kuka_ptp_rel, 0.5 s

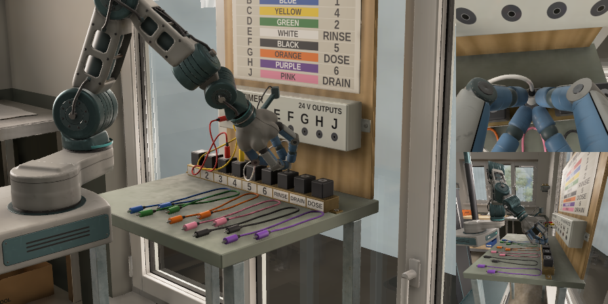R joints -27 83 14 128 -33 6 96, 583 -162 97, 68 -5 -73, -56 -67 -48, 11, tips 0 -19 156, 18 0 156, 0 11 154, -11 0 154. Torso joints 577. Base. Camera -643 -1367 523, 64 73 -23, 75 -66 -2

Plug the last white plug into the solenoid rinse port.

PTP_REL {A1 0.03, A2 -0.04, A3 0.46, A4 0.14, A5 0.05, A6 -0.50, A7 -0.32}
GRIP(0.0)
SET_thumb({thumb_x 0.0, thumb_y 4.4, thumb_z -1.9})
SET_index({index_x -5.1, index_y 0.0, index_z -2.2})
SET_middle({middle_x 0.0, middle_y -5.6, middle_z -3.4})
SET_ring({ring_x 5.7, ring_y 0.0, ring_z -3.4})
